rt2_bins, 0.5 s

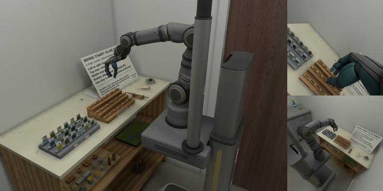R 420 47 1081, 0 0 -100, 100 1 0, 16, tips 13 25 105, 18 54 105, 4 54 106. Base. Camera -295 898 1535, 47 -75 -46, -86 -52 -3

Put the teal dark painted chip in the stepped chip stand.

0 128 128 128 128 128 128 205 128 128 128 128 128 128 128 128 128 118 204 128
